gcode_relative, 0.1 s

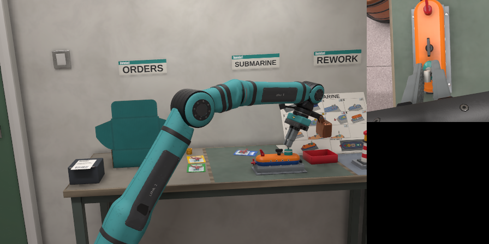R 257 -785 915, 4 42 -91, 99 -10 0, 13. Base. Camera -933 -1 1310, 94 -27 -20, -29 -96 -5

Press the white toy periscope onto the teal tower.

G91 G1 X-0.3 Y1.2 Z-4.1 A0.0 B0.0 C0.0 S0.4
